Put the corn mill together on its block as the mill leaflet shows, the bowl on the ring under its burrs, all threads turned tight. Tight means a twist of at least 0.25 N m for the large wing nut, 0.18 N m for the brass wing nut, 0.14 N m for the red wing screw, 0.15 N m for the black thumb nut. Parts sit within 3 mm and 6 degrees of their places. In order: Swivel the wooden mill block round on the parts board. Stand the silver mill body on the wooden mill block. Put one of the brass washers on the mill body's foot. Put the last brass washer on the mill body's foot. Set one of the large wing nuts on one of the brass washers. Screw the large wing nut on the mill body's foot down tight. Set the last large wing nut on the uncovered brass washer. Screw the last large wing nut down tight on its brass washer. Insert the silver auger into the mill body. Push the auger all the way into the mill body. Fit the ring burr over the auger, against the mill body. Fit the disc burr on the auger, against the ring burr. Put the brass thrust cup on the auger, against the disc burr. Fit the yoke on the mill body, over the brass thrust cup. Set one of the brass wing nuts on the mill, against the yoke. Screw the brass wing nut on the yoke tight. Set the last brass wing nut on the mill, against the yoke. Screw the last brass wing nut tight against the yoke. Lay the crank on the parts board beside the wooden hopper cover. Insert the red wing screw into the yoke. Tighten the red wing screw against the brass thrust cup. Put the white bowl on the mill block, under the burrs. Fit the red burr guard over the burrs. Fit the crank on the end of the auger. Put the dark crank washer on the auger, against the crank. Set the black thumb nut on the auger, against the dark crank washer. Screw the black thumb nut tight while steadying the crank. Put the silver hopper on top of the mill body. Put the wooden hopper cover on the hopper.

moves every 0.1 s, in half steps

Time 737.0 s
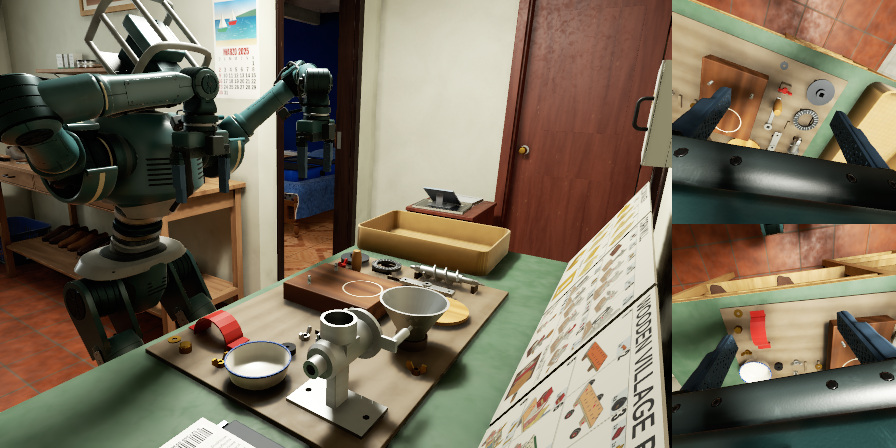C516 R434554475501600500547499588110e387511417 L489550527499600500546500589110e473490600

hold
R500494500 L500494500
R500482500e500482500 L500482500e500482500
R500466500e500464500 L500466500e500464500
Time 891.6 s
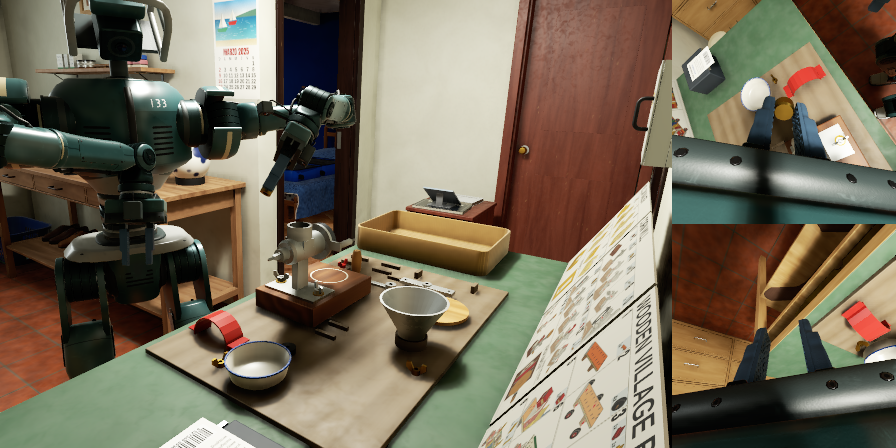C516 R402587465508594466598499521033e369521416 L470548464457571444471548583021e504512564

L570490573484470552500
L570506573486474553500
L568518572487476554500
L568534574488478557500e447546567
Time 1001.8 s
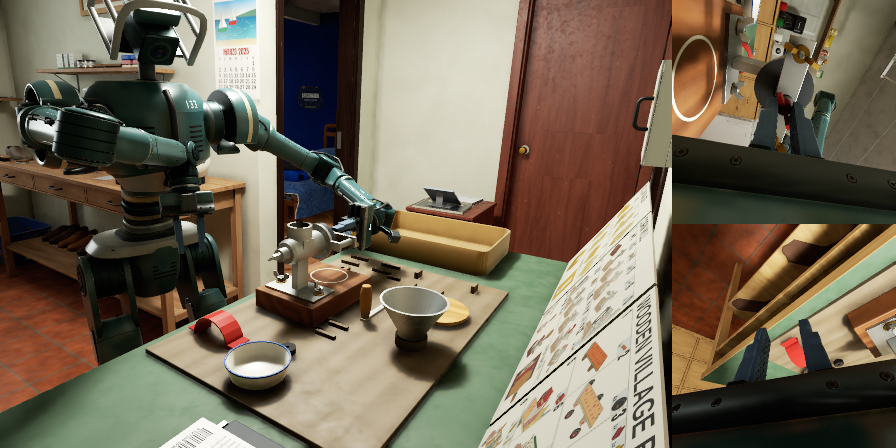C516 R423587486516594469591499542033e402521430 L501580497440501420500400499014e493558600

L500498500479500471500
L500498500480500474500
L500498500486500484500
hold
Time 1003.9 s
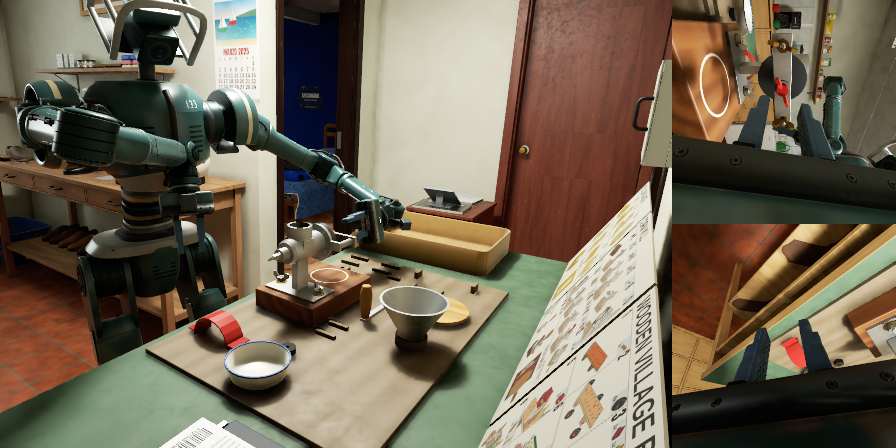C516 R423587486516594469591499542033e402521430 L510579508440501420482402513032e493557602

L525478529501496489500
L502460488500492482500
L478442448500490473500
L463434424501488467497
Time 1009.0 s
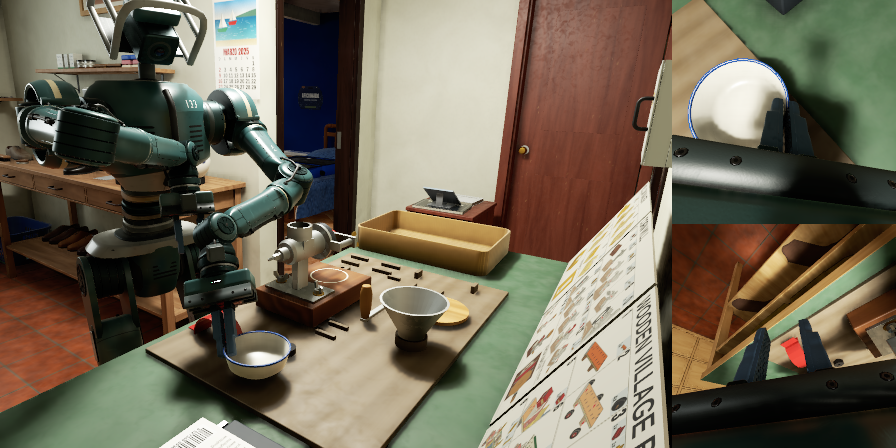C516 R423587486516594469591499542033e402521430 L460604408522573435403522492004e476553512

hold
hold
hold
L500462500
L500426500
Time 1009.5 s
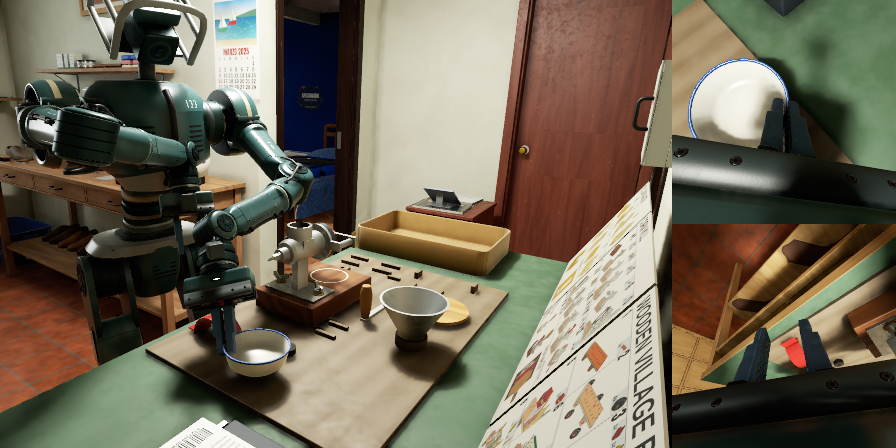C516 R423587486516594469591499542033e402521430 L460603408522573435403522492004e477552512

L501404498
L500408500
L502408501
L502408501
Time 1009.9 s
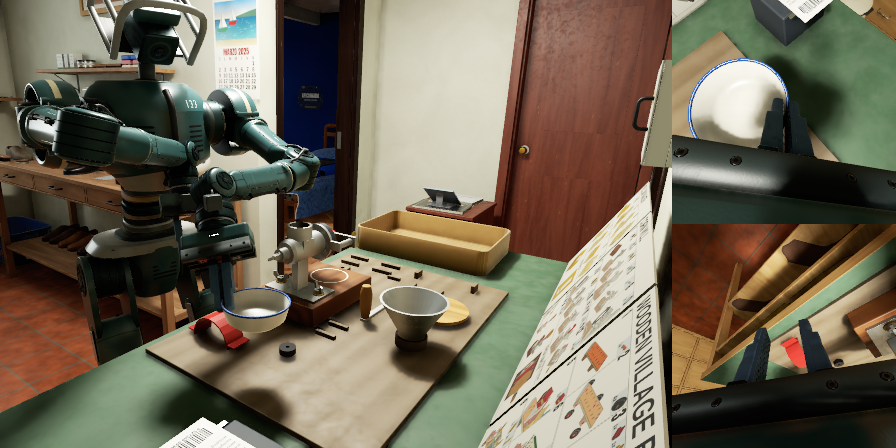C516 R423587486516594469591499542033e402521430 L460582408522573435403522492004e480543511

L503410504
L507418513502502501500
L519434537503506499500
L535448563504512500500e557472550
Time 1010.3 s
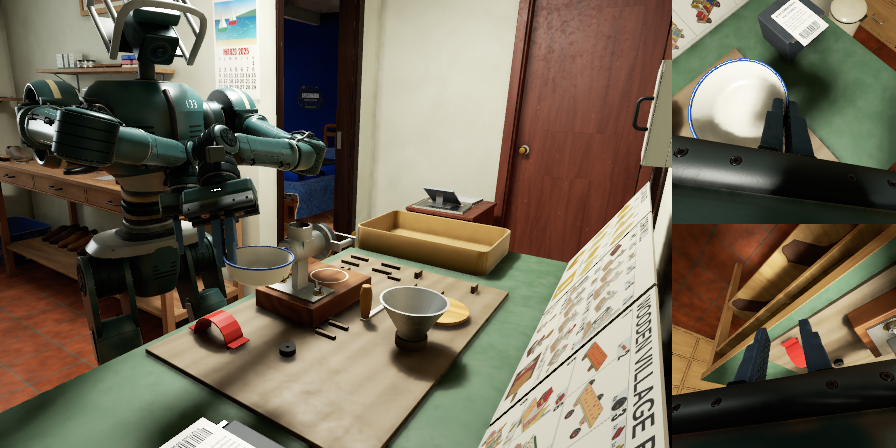C516 R423587486516594469591499542033e402521430 L462565411521573435403522494004e485535512

L548464586505516498500e571480576
L555474598507518499500
L555480606507520499500
L557480607509520500500
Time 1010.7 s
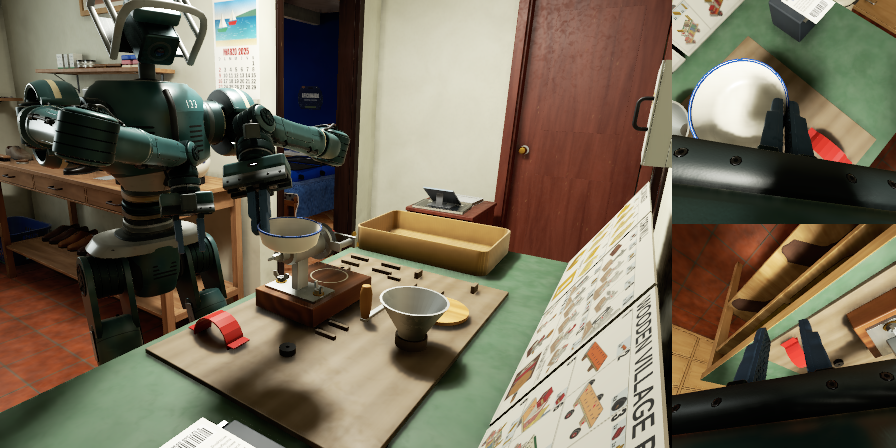C516 R423587486516594469591499542033e402521430 L472558430513576436403523507004e500532530

L558482609509520500500
L558484609507522499500
L555488610507526499500
L554492609507528499500
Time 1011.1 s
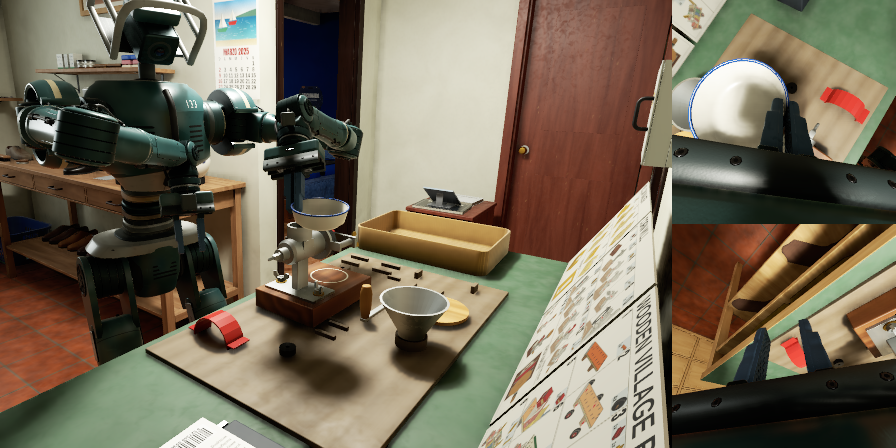C516 R423587486516594469591499542033e402521430 L484555453503579439405522524004e508531553

L554496612509528500500
L554500612506530501500
L552504613506532501500
L551508615506534501500
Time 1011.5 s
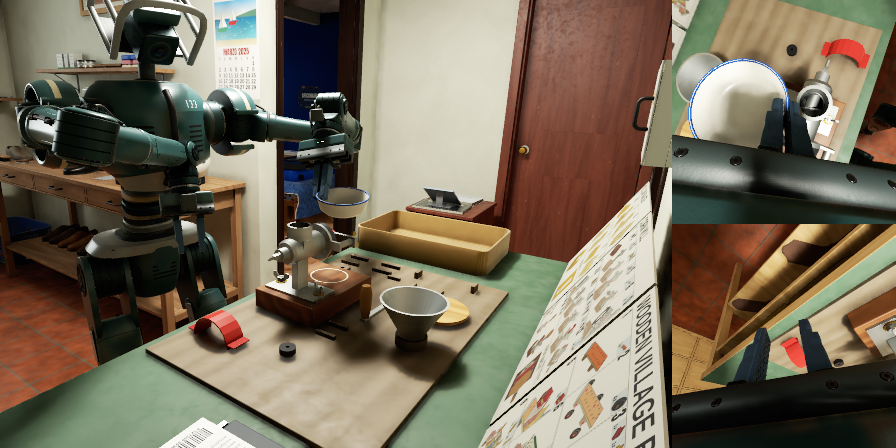C516 R423587486516594469591499542033e402521430 L494554473492581442411521541004e509530578

L549512614505538503500
L549518614504540502500
L546526614503542504500
L543534613501546503500
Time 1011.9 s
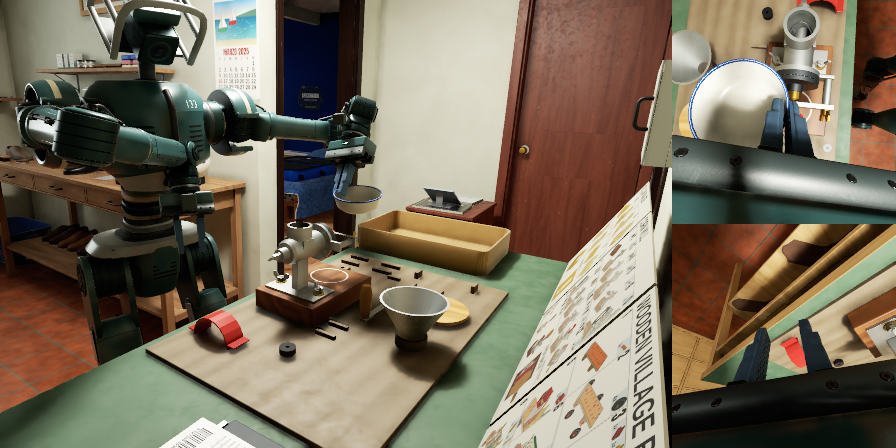C516 R423587486516594469591499542033e402521430 L504556496477583449426519564004e504529598

L537546610500550504500
L529560603497554505500
L518576591495556509500
L506590575493558510500
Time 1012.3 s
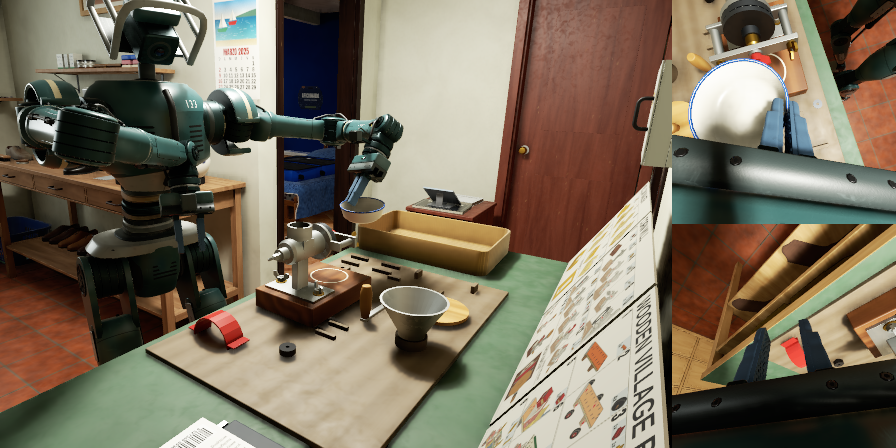C516 R423587486516594469591499542033e402521430 L511569520453580462457517589004e500529606

L488600544490554511500e507524481
L475606518490548511500
L469590490491538509500
L467570472495526506500
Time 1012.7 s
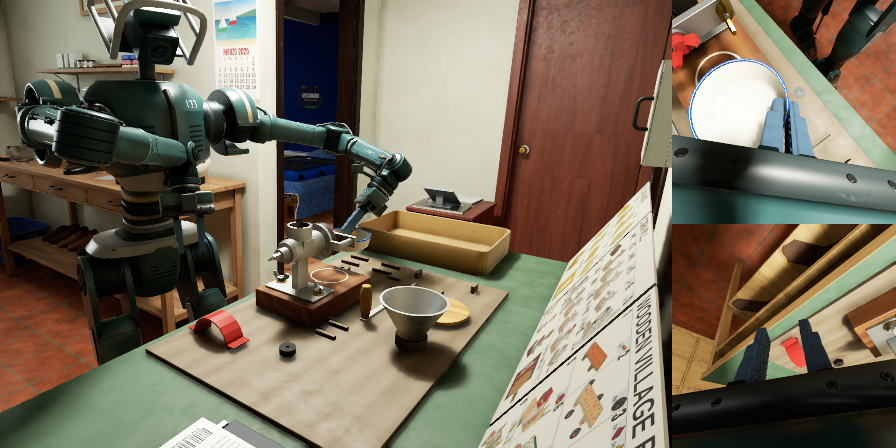C516 R423587486516594469591499542033e402521430 L508587526438574474485521597004e502535601

L471540451496514503500
L473520439
L474510432
L475508435
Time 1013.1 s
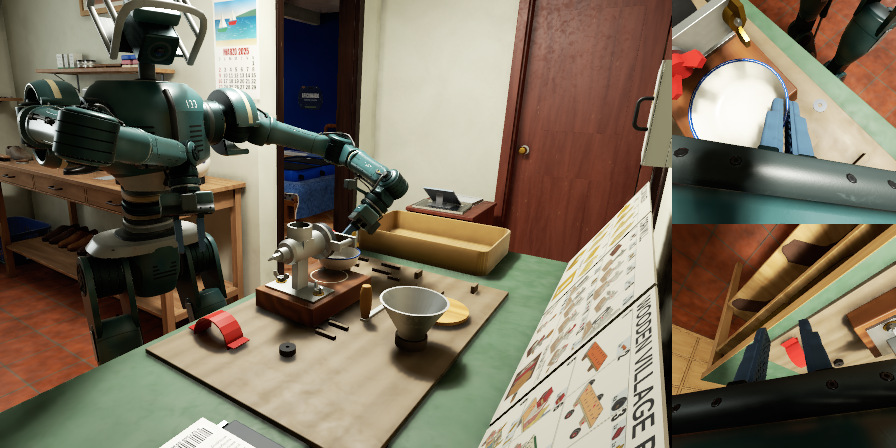C516 R423587486516594469591499542033e402521430 L502595516434572479493523597004e504541591

L486504459
hold
L500500500
hold
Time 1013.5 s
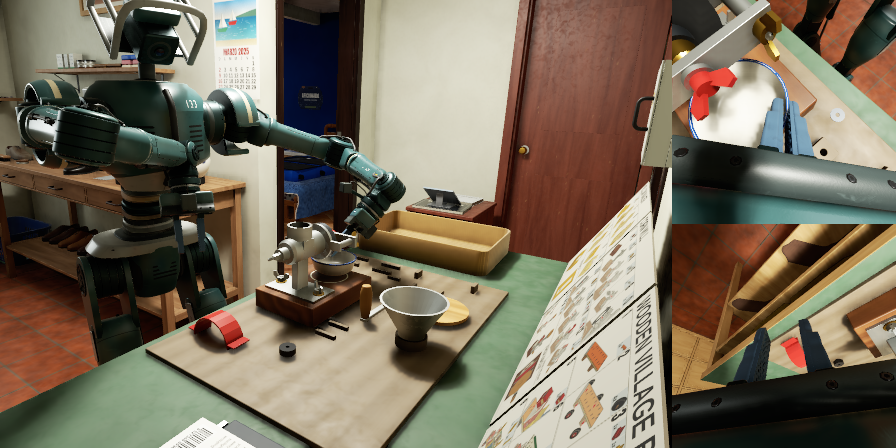C516 R423587486516594469591499542033e402521430 L499596509434572478493523597004e505543588

hold
hold
L495500493
L491502486
L489504483
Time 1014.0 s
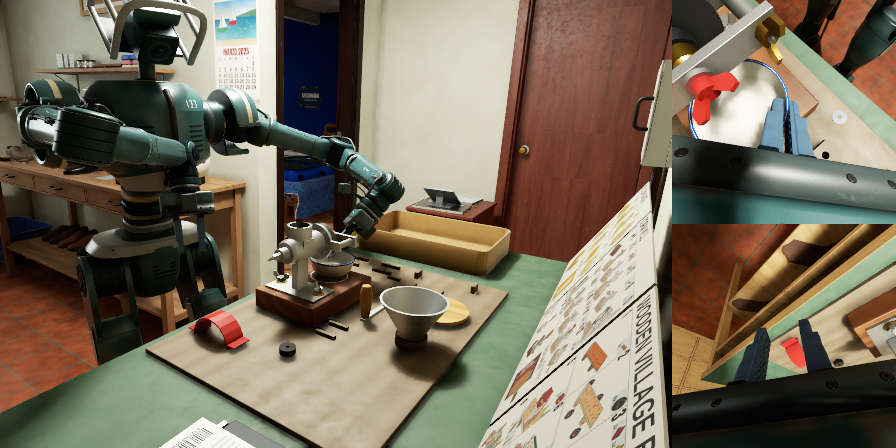C516 R423587486516594469591499542033e402521430 L498596507434572478493523597004e505544587

L492506485
L494508490
L497510496
hold
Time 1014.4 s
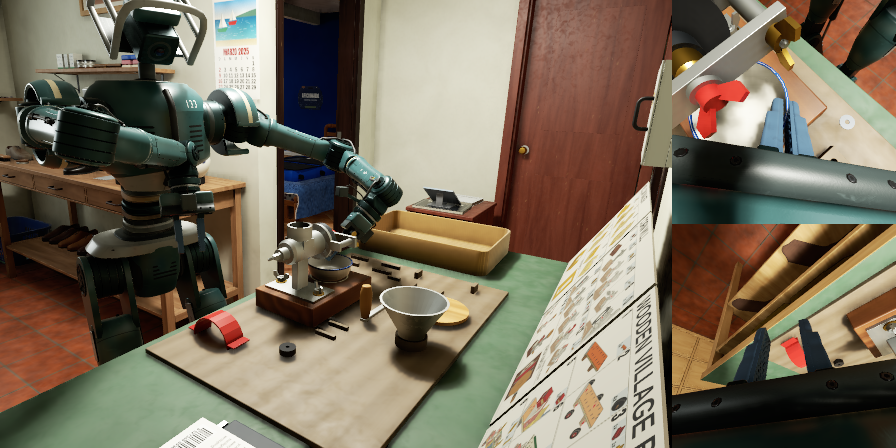C516 R423587486516594469591499542033e402521430 L497598505434572478493523597004e505545585

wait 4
L502502501
hold
L500500500500500500500
L500500500
hold
L500500500500500500517
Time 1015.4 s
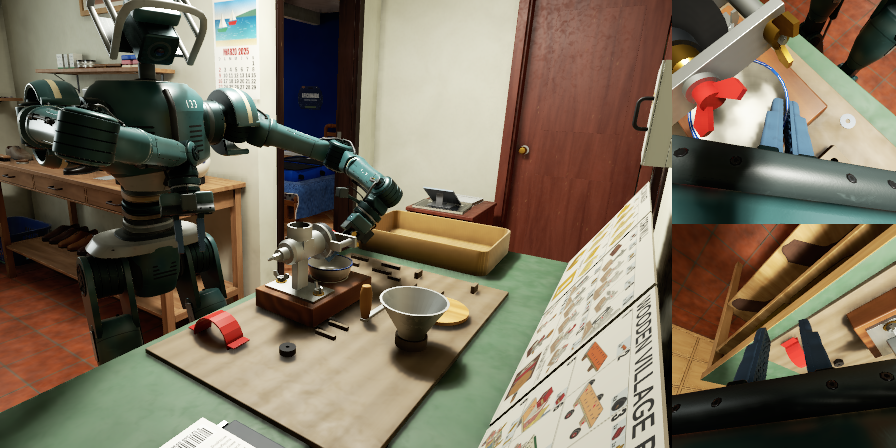C516 R423587486516594469591499542033e402521430 L497598505434572478493523597004e505545585

hold
hold
hold
L504498502
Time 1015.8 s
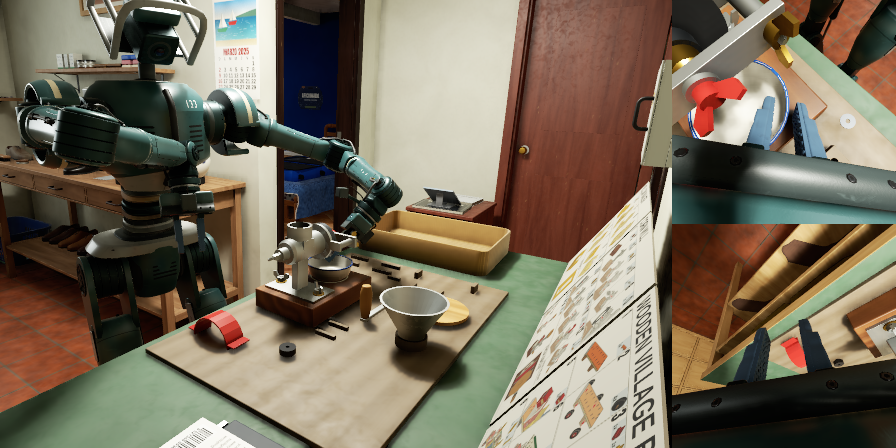C516 R423587486516594469591499542033e402521430 L497598505434572478493523597021e505545585

L519480507
L536460512
L548448516
L544450516
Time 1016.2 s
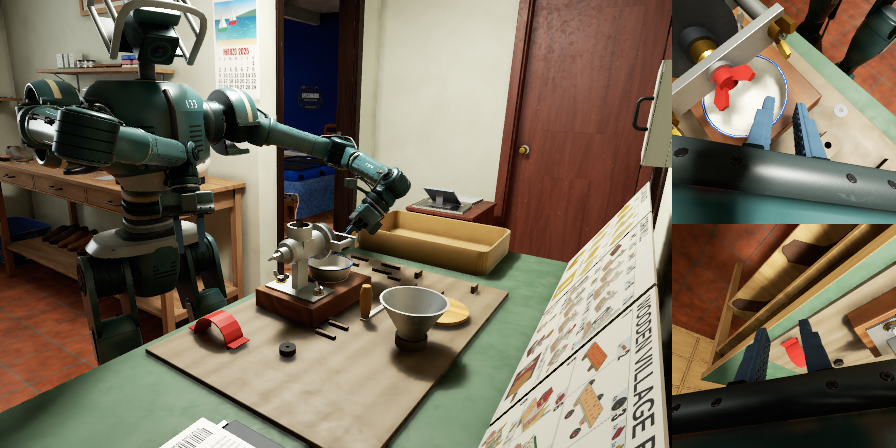C516 R423587486516594469591499542033e402521430 L503591508434572478493523597021e505542586

L527468509
hold
L502500501
hold
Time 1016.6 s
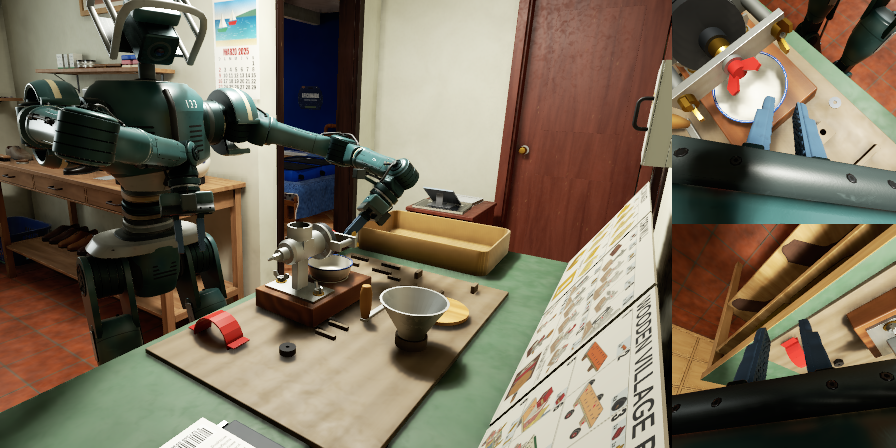C516 R423587486516594469591499542033e402521430 L507587509434572478493523597021e506541585

R504500493502498501509 L502498501
R523500460507488508500 L513484505
R544498419512476515518 L528470508
R555496398518468518500 L524474506
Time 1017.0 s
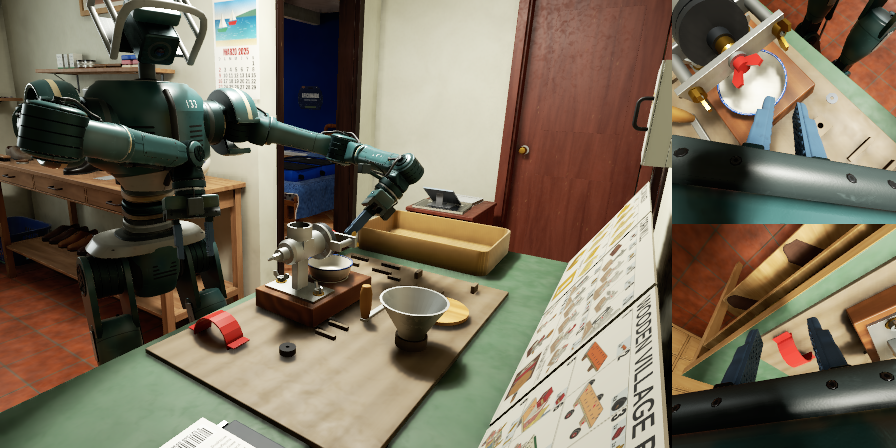C516 R429587475512596476585502552051e393519424 L510583510434572478493524597021e506540585

R555496398520466517507
R558496397520466517500
R558496397519464515500
R557496399519464512500
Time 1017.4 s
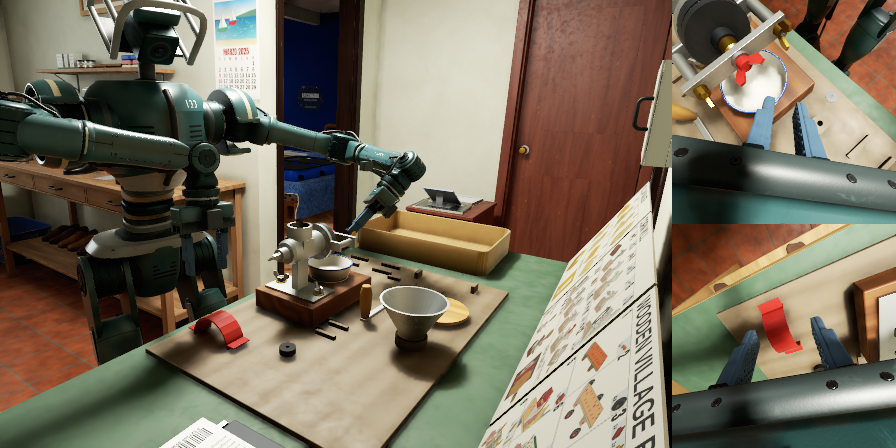C516 R441586454505600492570502572058e378518416 L511583510434572478493523597021e506539585

R552500405519468512500
R538520432514476507500
R521540464507486504500
R506536488
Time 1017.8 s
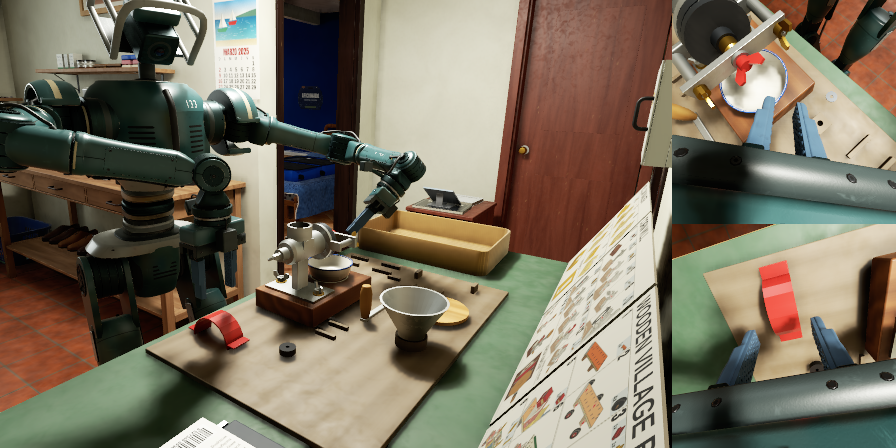C516 R448591442501600502559498581058e378522416 L511583510434572478493523597021e506539585

hold
hold
hold
R500520500
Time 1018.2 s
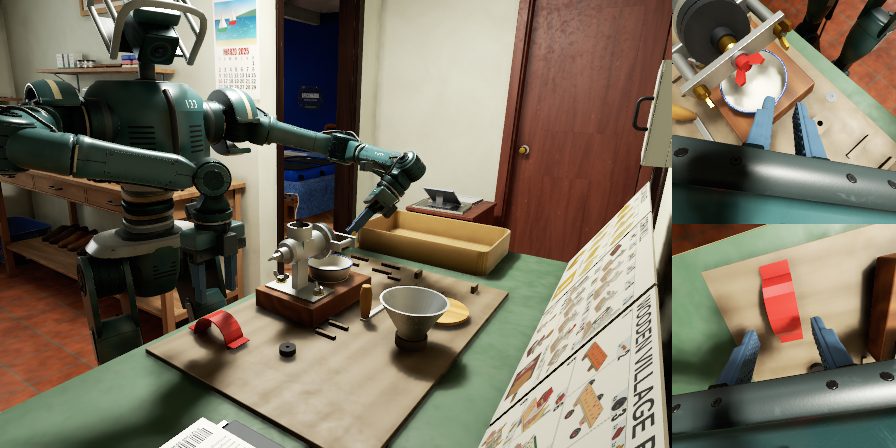C516 R448592442501600501559498581058e378522416 L511583510434572478493523597021e506539585

R500538500500498500500
R500542500
R500534500
R500530500
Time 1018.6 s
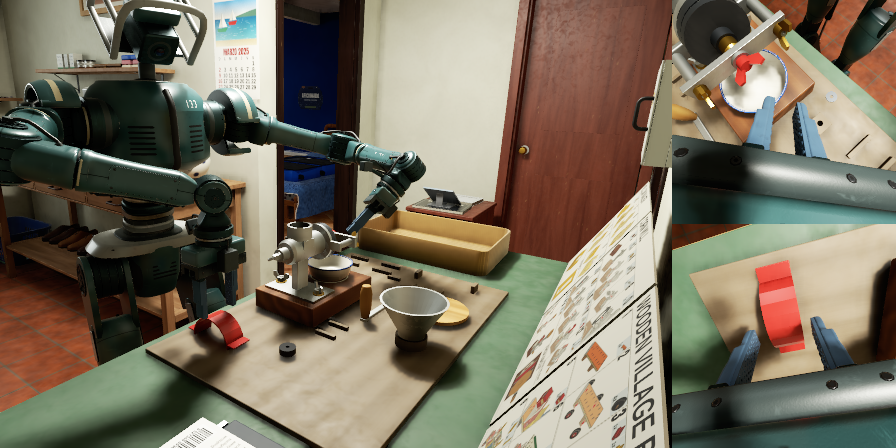C516 R448600442501600501558498581058e379526416 L511583510434572478493523597021e506539585

R500526500
R500516500
hold
hold
R500500500500500500494
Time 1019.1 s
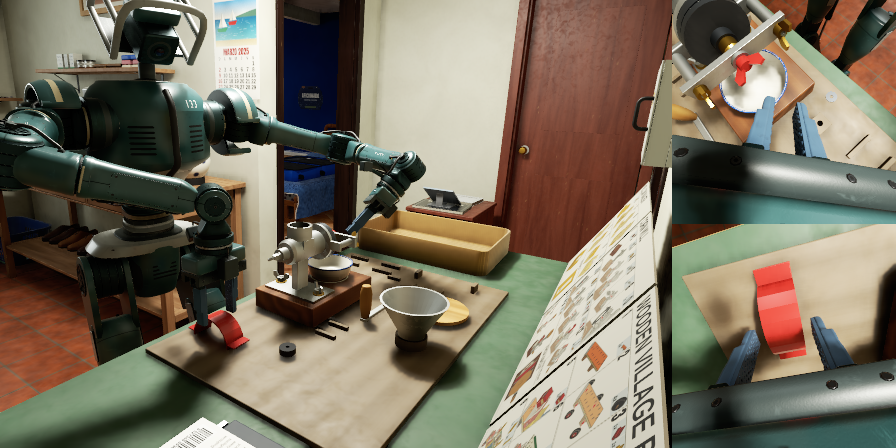C516 R448603442501600501558498581058e379528417 L511583510434572478493523597021e506539585

hold
R500500500500500500494
R500500500500500500494
hold
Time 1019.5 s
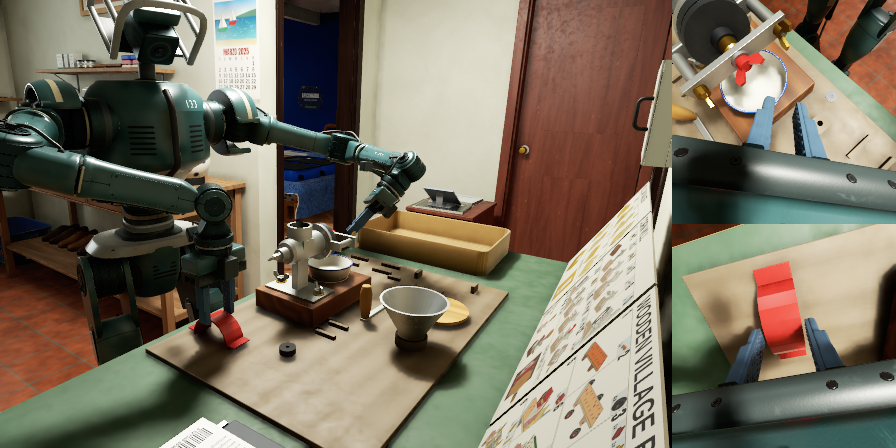C516 R448603442501600501558498581046e379528417 L511583510434572478493523597021e506539585

R500500500500500500494
hold
R500498500500500500494
hold
hold
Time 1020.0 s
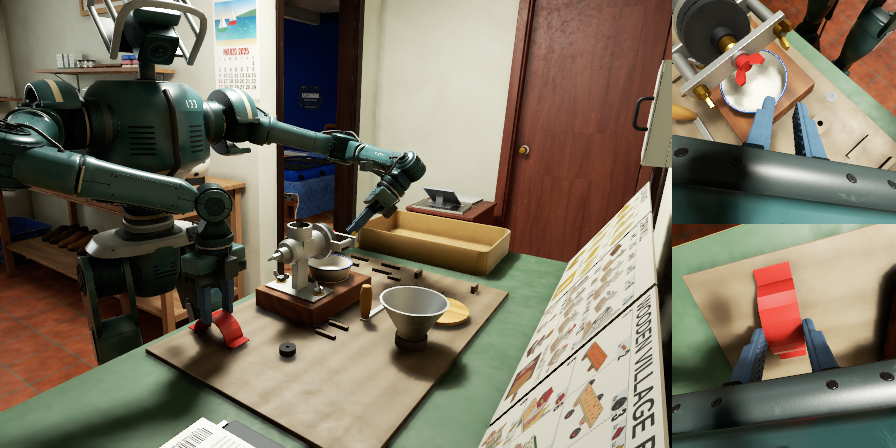C516 R448603442501600501558498581040e379528417 L511583510434572478493523597021e506539585

R500498500
R500488500
R500476500
R500470500
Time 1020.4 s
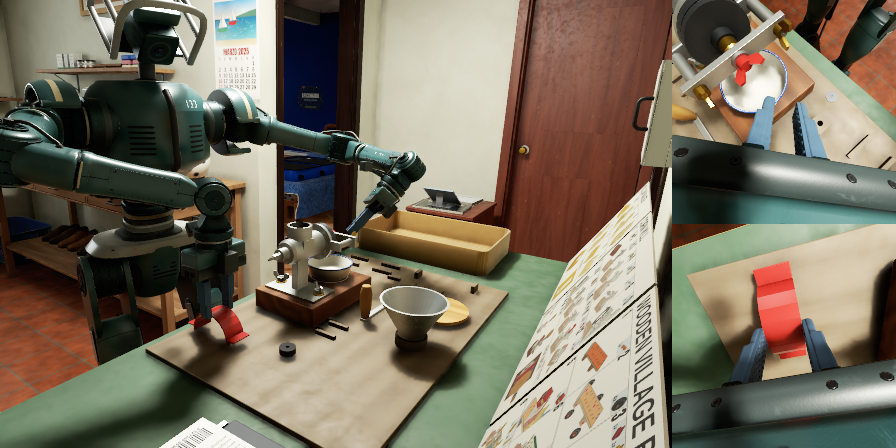C516 R448600442501600501558498581040e379527416 L511583510434572478493523597021e506539585

R500472500
R500482500
hold
hold
hold
